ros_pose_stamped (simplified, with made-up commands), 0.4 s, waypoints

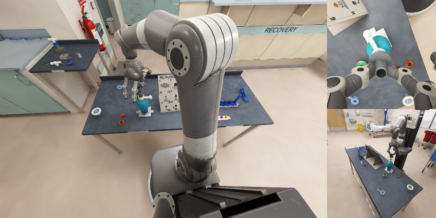R 534 188 284, -4 1 -100, -79 62 4, 14, tips 0 -21 175, 30 95 177, 0 17 176, -30 95 176. Base. Camera 11 142 781, 55 -12 -83, -21 -98 0
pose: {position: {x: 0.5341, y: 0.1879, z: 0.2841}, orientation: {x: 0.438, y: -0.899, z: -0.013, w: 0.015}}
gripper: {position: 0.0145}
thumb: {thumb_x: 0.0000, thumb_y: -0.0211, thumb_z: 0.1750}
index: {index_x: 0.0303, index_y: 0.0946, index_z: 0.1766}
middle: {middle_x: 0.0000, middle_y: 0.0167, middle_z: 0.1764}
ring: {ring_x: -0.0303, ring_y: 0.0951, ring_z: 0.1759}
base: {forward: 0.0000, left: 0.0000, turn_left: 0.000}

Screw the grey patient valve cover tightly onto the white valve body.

pose: {position: {x: 0.5368, y: 0.1891, z: 0.2822}, orientation: {x: 0.437, y: -0.899, z: -0.012, w: 0.011}}
gripper: {position: 0.0000}
thumb: {thumb_x: 0.0000, thumb_y: 0.0032, thumb_z: 0.1642}
index: {index_x: 0.0303, index_y: 0.0945, index_z: 0.1767}
middle: {middle_x: 0.0000, middle_y: -0.0174, middle_z: 0.1591}
ring: {ring_x: -0.0303, ring_y: 0.0949, ring_z: 0.1759}
